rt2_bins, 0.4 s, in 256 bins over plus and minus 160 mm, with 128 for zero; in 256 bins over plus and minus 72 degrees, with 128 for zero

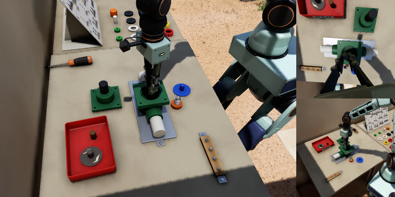R 474 -21 137, 1 1 -100, 12 -99 -1, 19. Base. Camera 726 516 717, -27 -62 -74, -92 40 1

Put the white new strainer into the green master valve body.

0 124 118 125 128 128 127 229 128 128 128
